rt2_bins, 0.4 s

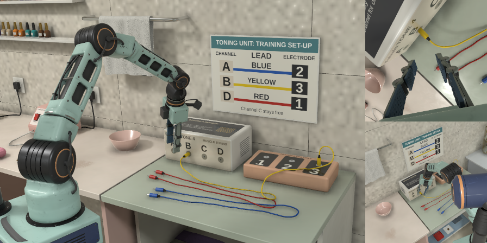R 609 204 114, 12 30 -94, -28 -90 -33, 48. Camera -418 -1038 728, 62 72 -31, 74 -67 -6

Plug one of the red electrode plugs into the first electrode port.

0 105 131 126 157 189 63 167
